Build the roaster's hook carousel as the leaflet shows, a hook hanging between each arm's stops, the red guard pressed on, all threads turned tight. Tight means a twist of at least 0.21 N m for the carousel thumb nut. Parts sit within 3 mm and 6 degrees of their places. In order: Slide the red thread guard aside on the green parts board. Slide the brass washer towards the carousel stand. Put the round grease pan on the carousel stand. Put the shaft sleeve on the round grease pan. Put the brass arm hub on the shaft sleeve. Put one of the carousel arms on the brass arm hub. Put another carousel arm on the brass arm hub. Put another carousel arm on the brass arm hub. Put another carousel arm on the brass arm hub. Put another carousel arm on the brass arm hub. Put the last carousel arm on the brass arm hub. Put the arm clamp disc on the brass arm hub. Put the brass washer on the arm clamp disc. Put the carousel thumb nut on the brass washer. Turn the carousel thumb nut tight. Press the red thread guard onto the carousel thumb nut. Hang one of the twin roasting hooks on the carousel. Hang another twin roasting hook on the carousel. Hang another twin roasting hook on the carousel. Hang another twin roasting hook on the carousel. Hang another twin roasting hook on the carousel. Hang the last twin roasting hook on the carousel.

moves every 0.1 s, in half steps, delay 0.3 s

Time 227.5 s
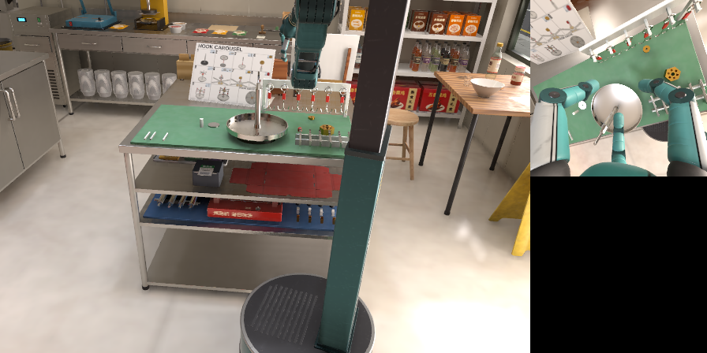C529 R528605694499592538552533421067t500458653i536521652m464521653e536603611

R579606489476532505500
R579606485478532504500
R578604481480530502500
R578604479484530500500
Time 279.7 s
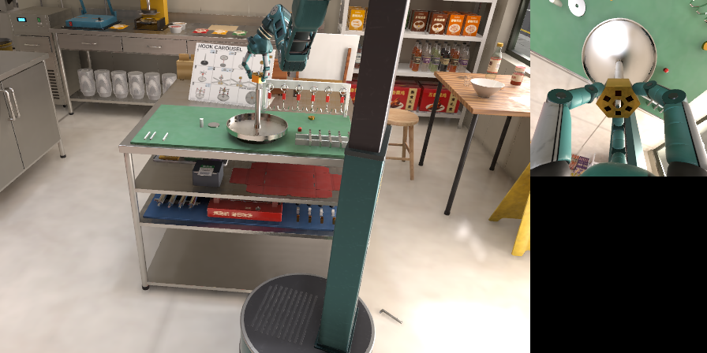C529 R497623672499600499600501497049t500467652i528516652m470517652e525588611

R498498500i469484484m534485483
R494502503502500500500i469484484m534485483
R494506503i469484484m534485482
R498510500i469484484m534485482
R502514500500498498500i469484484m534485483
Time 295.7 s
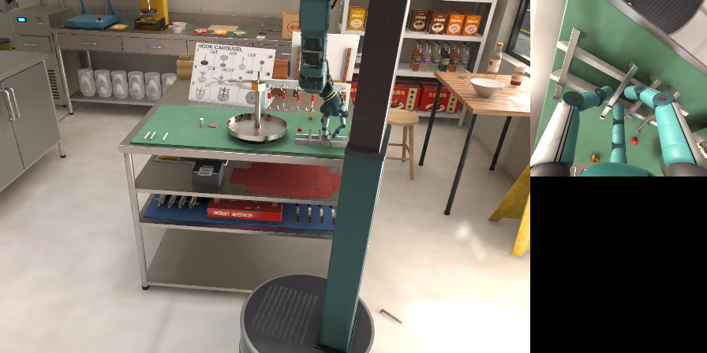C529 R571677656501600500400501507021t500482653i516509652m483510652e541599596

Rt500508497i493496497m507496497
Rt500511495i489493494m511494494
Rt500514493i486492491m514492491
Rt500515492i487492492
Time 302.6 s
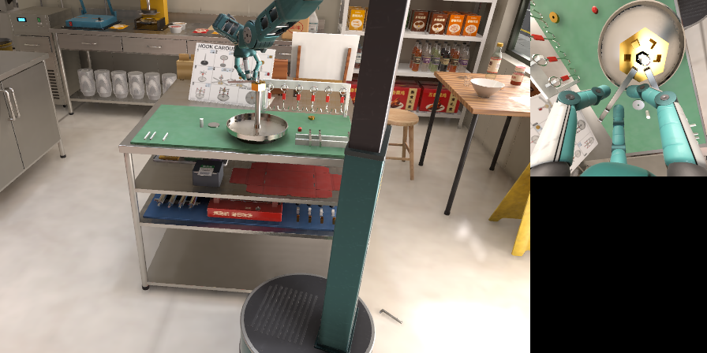C529 R487627686518598509415520451029t500477653i519511652m480511652e496572616

R615520505485520508500t500504498i496498498m504498498
R617544487484520504500t500508496i490494495m510494495
R614552475486518502500t500501500i499499500m501499500
R609554465488518499500t500503500i496498499m504498499
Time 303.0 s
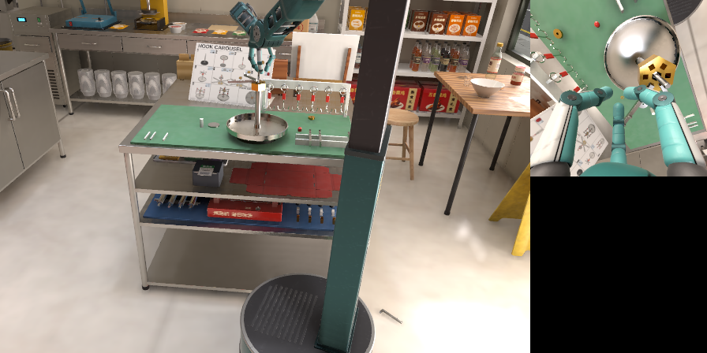C529 R499621689511599502410511458020t500481652i515509651m484509651e504571620

R607556464490518499500t500495503i507504504m494504504
R608556462492518499500t500496502
R610556461494518499500
R608556460496518500500
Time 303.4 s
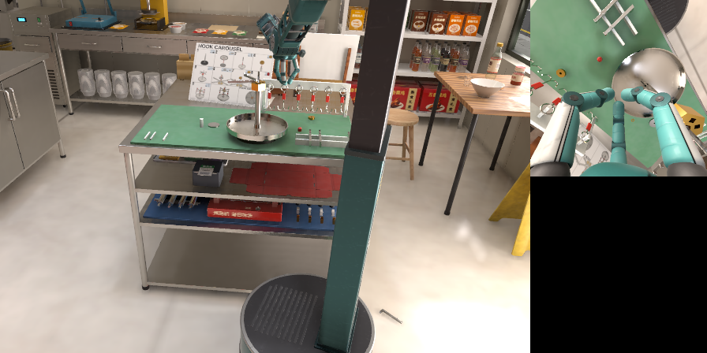C529 R524631684508599490404505471012t500484651i511507650m488507650e518578620

R606554458498516500500
R606554456500516500500
R607554454502516500500
R607554452506516499500
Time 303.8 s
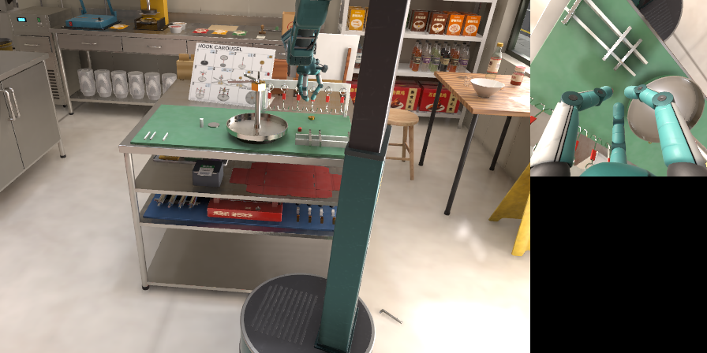C529 R551645674505599484401503486022t500481653i517510653m484510653e530585615

R605552452510514499500
R601552452514512498500
R591554453518512500500
R566554464518510502500
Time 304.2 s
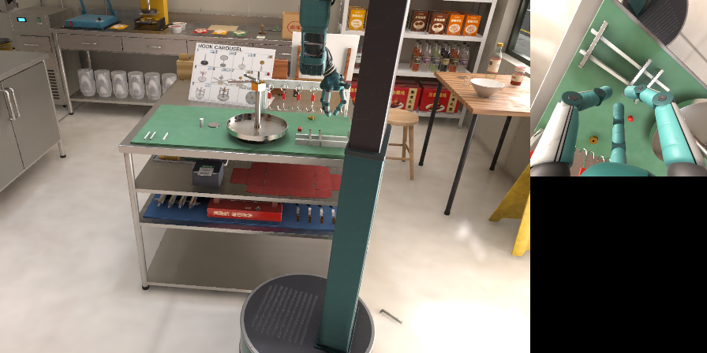C529 R571656665503599485400502496022t500480653i517510653m483510653e542590608

R534550480514504502500
R511538493508502501500
hold
hold
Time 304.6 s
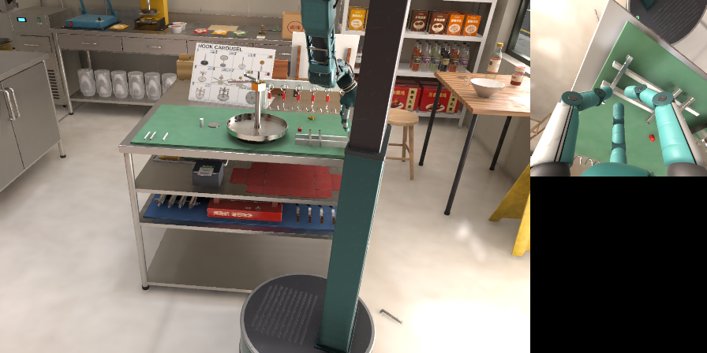C529 R591669655501600498400501506022t500480653i517510653m483510653e549596598

hold
hold
hold
R500512498
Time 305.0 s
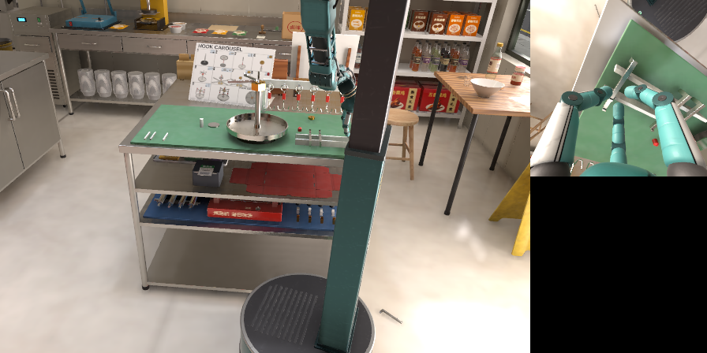C529 R592672655500600500400500506022t500480653i517510653m483510653e550596597

R500524498t500501500i499500500
R500526498
R502522500t500502500i498499500m502499500
R500516500t500504499i495497498m505497498
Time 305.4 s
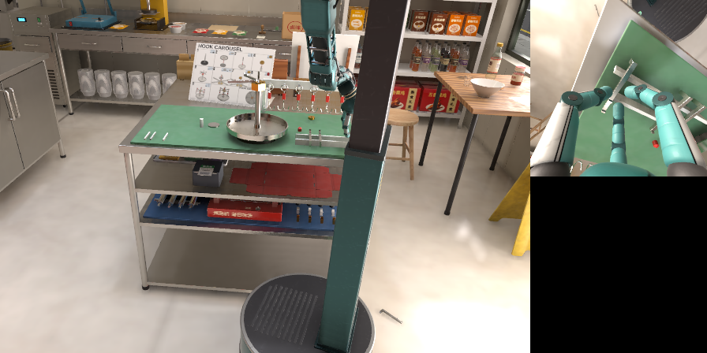C529 R592674654500600500400500506022t500480653i517510653m483510653e550596597

R500510500t500501500i499499500m502499500
R500506500
Rm497502502
hold
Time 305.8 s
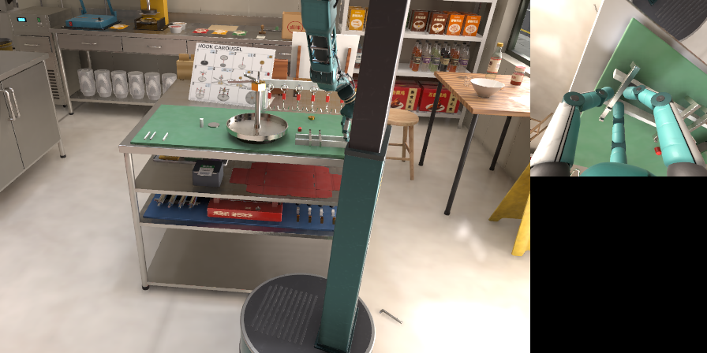C529 R592678654500600500400500506017t500483652i515509652m486508652e551595599

Rt500502500i499499500m498501501
Rt500504498i496497498m502499499
Rt500508496i490494495m508496496
Rt500513493i484491490m515491491
R500496500t500511495i488493493m512493493
R500482500i492495496m509495496
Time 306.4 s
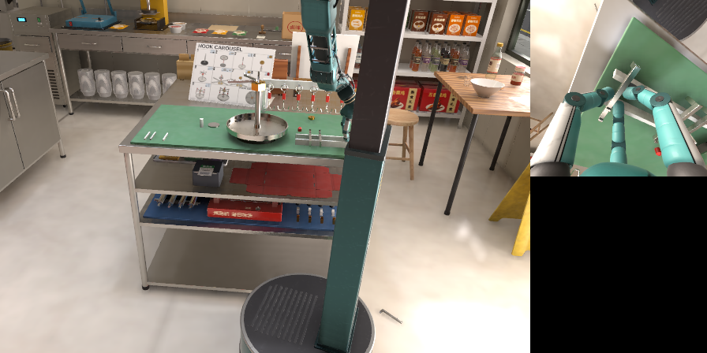C529 R592678655500600500400500506014t500484652i514508652m488507651e551595599

R500468498i492495496m508495496
R500460500
R498464500t500512494i491495494m509495494
R500478500t500514493i489494493m511494493
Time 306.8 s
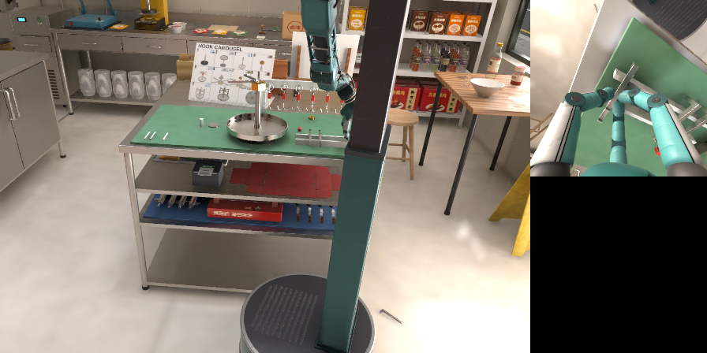C529 R592678655500600500400500506004t500485652i507504649m493504649e551595599

R500492498t500516492i487493491m513493491
Rt500517491i487492490m513492490
R500500500
R498500502500504502500i487493491
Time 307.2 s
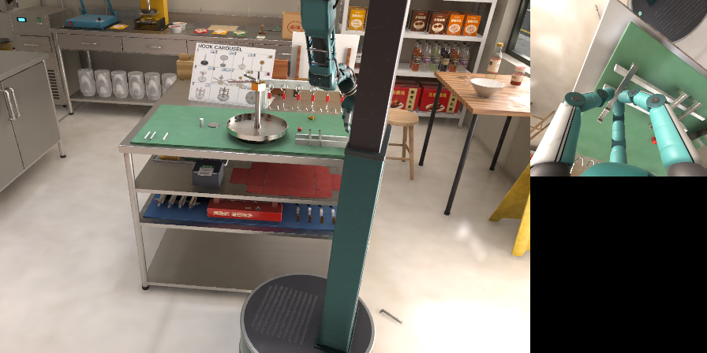C529 R592670655501600500400501506004t500484652i507504649m493504649e550597596

R486498504503522506500
R473496507505546511500
R457492511508570515500
R443488515508588517500
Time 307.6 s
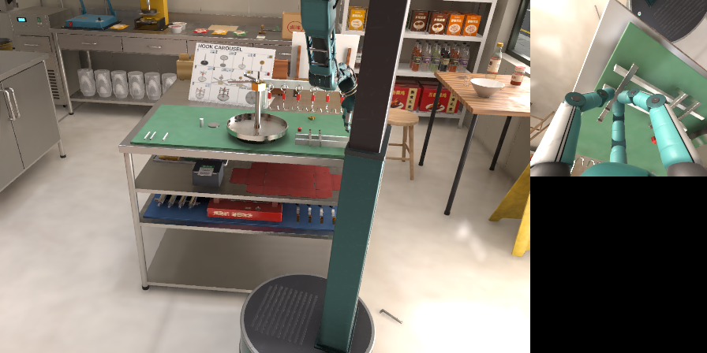C529 R592670654500600500400500506003t500485652i506504648m494503648e550597596

R435488515504598516500
R433488514500600514500
R427492514497602510500
R423498517497602508500
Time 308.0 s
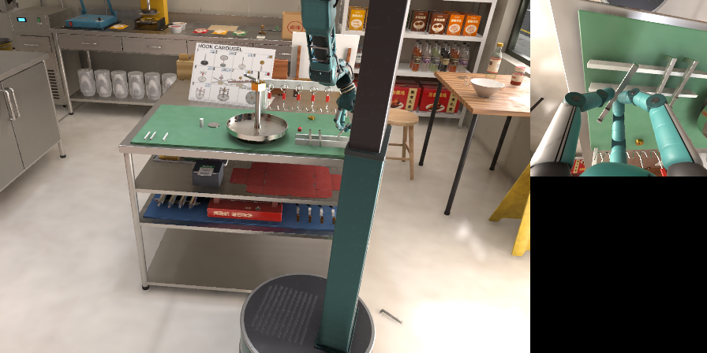C529 R583669657491599508416488553003t500485652i506504648m494503648e550594601

R421504517499602506500
R419506517500602504500
R417498515500602502500
R415486516500600504500
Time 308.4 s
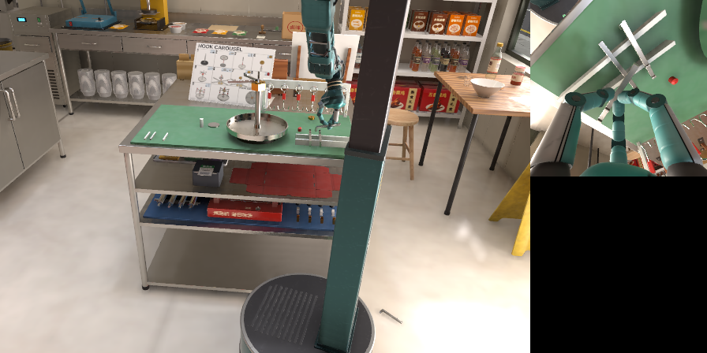C529 R567667661493599515477484596003t500485652i506503648m494503648e549589608

R415468512500594504500
R412448508502590502500
R409428498502582502500
R408414488502576504500
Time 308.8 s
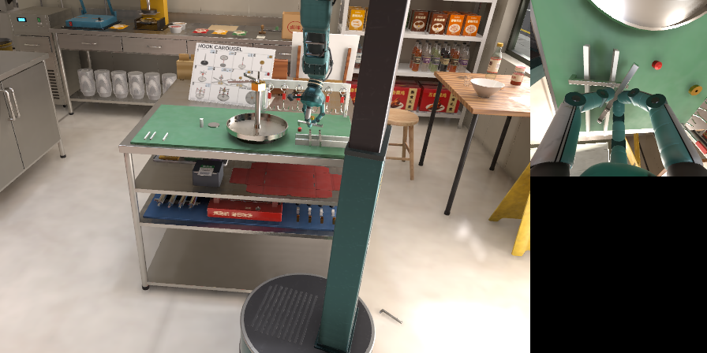C529 R550667665505599516550484585003t500485652i506504648m494503648e544591608

R411404480505570506500
R415400475507566505500
R416400471509562509500
R416400471512562517500
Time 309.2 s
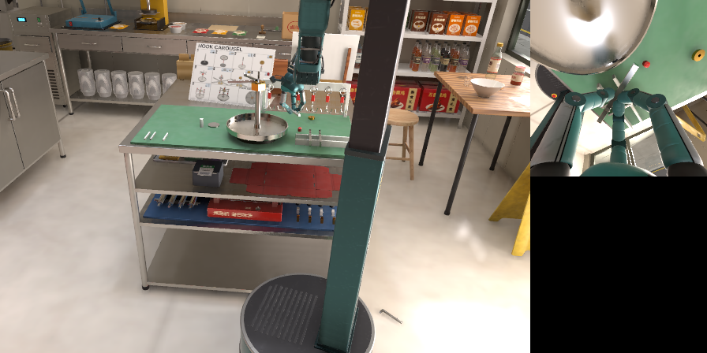C529 R533655665513599512587483546003t500485652i506503648m494503648e536597599

R410410470509562527500
R404424471506558534500
R406450485500550538500
R415476498496540537500
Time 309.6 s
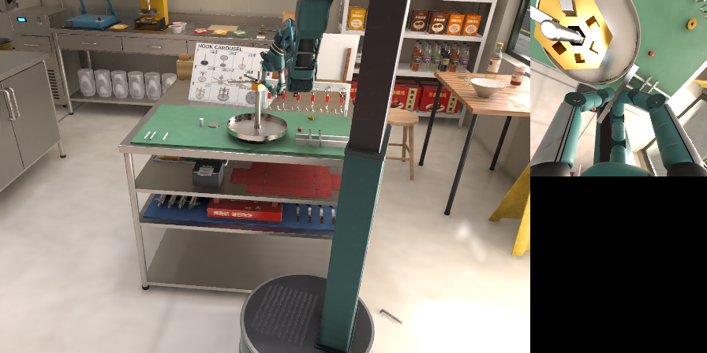C529 R513630659511599511599489492003t500485652i506503648m494503648e530601592

R446500504495526525500
R479516506497512512500
R496514504501504506500
R502506500
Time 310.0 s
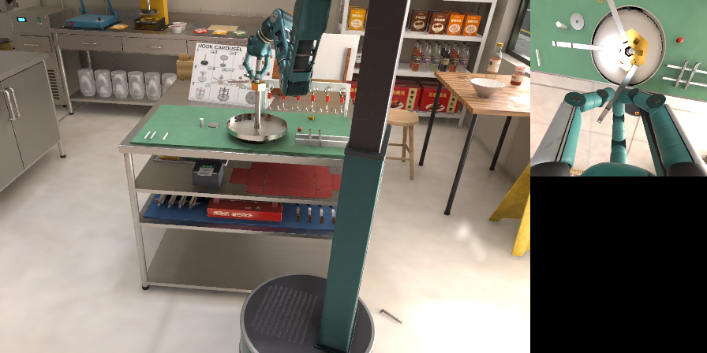C529 R492619655490599512589514456003t500485652i506503648m494503648e526602588

hold
hold
R500500500502500504500
R498504500505502506500
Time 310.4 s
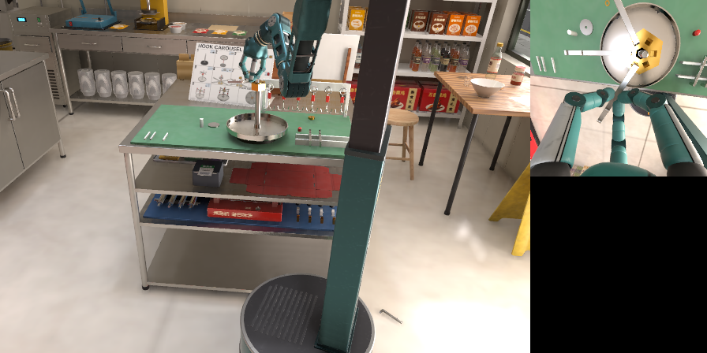C529 R489621656485598511585519451003t500485652i506503648m494503648e526603586

R500508500
R500512500502500502500
R500516502
R502518502
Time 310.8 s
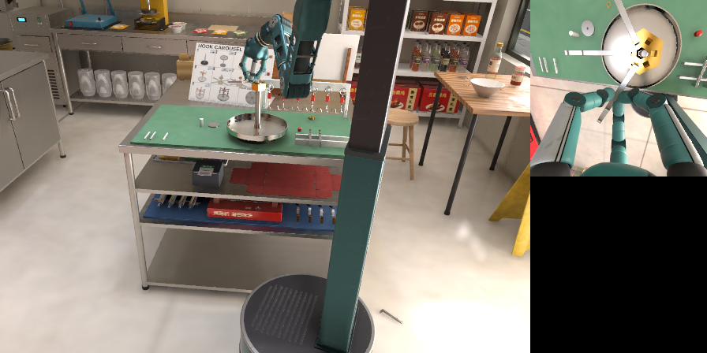C529 R489622656483598513584522451003t500485652i506503648m494503648e527604585

R502518502
R500520502
R500514500
hold
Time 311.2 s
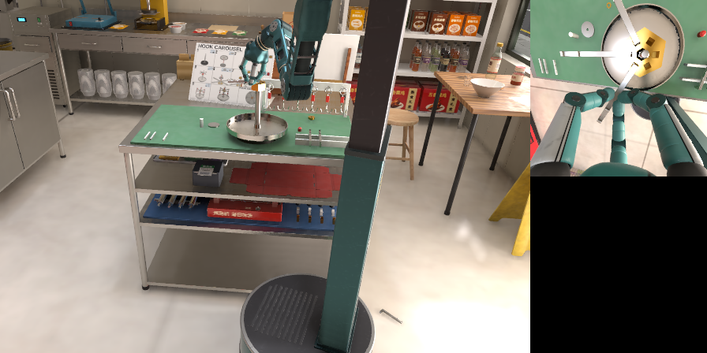C529 R489625656482597514584523451003t500485652i506503648m494503648e527604583

hold
hold
Rt500515492i489493492m511493492
Rt500508495i496498497m504498497
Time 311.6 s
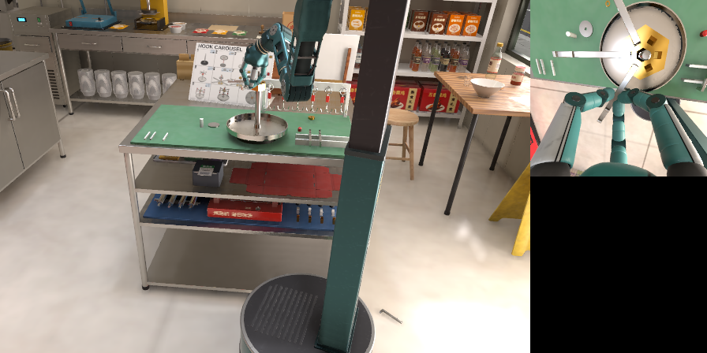C529 R489628656482597514584523451003t500485652i506503648m494503648e527605582

Rt500498499i508504502m493504502
Rt500494500i513507504m487507504
Rt500494501i514508505m486508505
Rt500495501i509505503
R502492500500498500500t500498501i503502501m497502501
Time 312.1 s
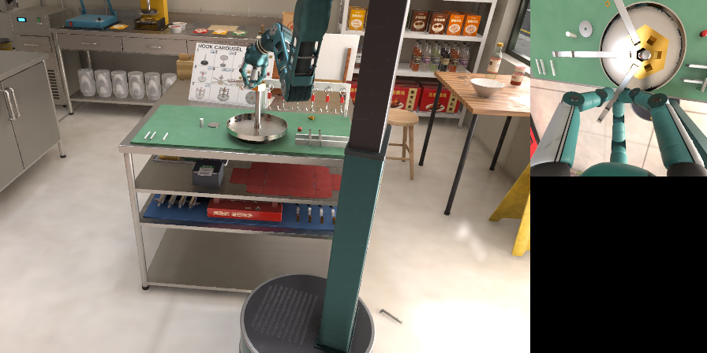C529 R489628656482597514584523451009t500483652i509505649m491505649e527605582

R504474500500496500500
R519466504500490498500t500501499i498499499m502499499
R553478506499480494500t500507497i492495496m509495496
R584504509499474488500t500501500i499499500m501499500
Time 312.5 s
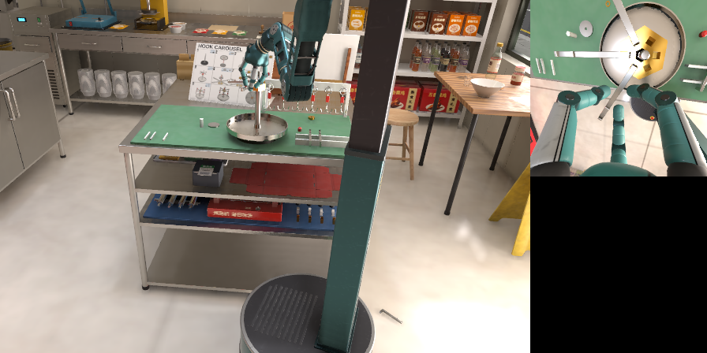C529 R489626656482597514585523452030t500477653i520512653m480512653e527605582

R598532511494476485500t500505498i493496497m507496497
R600552511490482483500t500510495i487493493m513493493
R599564507488484483500t500499501i501501501m499501501
R597568505488486485500t500500501i499499500m501499500
